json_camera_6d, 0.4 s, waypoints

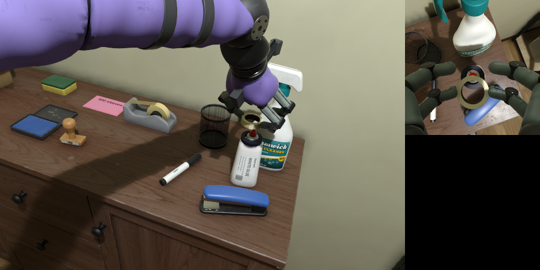R 114 -40 602, 25 46 85, 78 43 -46, 38, tips 18 -27 131, 18 27 131, -18 27 130, -18 -28 131. Camera 518, 7 -79 -61
{"arm": {"position": [0.114, -0.040, 0.602], "rotation": [0.578, -0.777, 0.249, 0.776, 0.428, -0.463], "gripper": 0.038, "thumb": [0.018, -0.027, 0.131], "index": [0.018, 0.027, 0.131], "middle": [-0.018, 0.027, 0.130], "ring": [-0.018, -0.028, 0.131]}}

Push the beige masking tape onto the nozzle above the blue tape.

{"arm": {"position": [0.123, -0.027, 0.630], "rotation": [0.569, -0.782, 0.254, 0.783, 0.422, -0.457], "gripper": 0.038, "thumb": [0.018, -0.027, 0.131], "index": [0.018, 0.027, 0.131], "middle": [-0.018, 0.021, 0.128], "ring": [-0.018, -0.021, 0.129]}}
